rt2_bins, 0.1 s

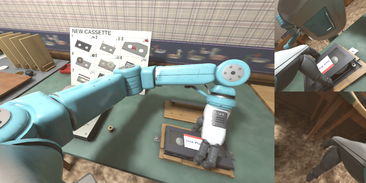R 300 -366 603, -28 0 -96, 96 0 -28, 96, tips 15 -12 123, 21 106 124, 4 106 125. L 481 33 783, -2 5 -100, 87 50 1, 83, tips 15 2 125, 21 -95 125, 4 -96 125. Base. Head 44 41. Camera 241 59 1137, 54 52 -66, 70 -72 0

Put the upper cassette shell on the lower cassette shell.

0 128 128 128 128 128 128 0 128 128 128 128 128 128 128 128 128 128 128 127 128 128 128 74 128 128 128 128 128 128 128 128 128 128 128 128 128 128
